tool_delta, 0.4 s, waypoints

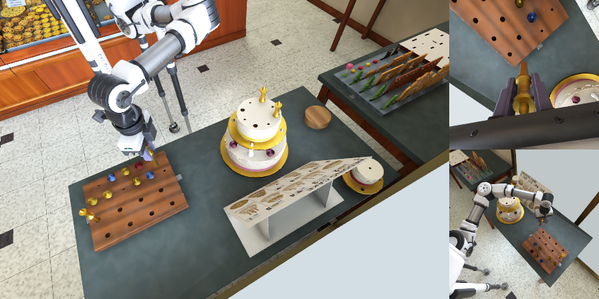R -232 523 333, 1 100 1, 3 -1 100, 23. Base. Camera 825, -3 84 54, 100 3 0

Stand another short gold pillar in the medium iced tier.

R360569479500501500491 B500500500
